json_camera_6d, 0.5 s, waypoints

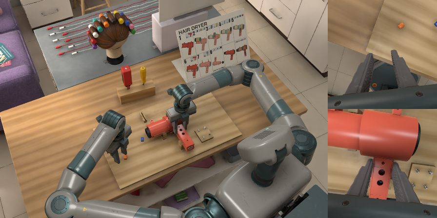R 77 94 1690, 0 60 80, 90 -35 26, 39. L -181 198 1496, 0 59 81, 54 -68 50, 38. Base. Camera 1502, 0 -59 -80
{"right": {"position": [0.077, 0.094, 1.690], "rotation": [-0.436, -0.724, 0.535, 0.900, -0.348, 0.263], "gripper": 0.039}, "left": {"position": [-0.181, 0.198, 1.496], "rotation": [-0.844, -0.433, 0.317, 0.536, -0.681, 0.498], "gripper": 0.038}, "base": [0.000, 0.000, 0.000]}

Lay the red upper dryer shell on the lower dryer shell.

{"right": {"position": [0.080, 0.093, 1.693], "rotation": [-0.454, -0.716, 0.531, 0.891, -0.361, 0.275], "gripper": 0.029}, "left": {"position": [-0.181, 0.198, 1.496], "rotation": [-0.844, -0.433, 0.317, 0.536, -0.681, 0.499], "gripper": 0.038}, "base": [0.000, 0.000, 0.000]}
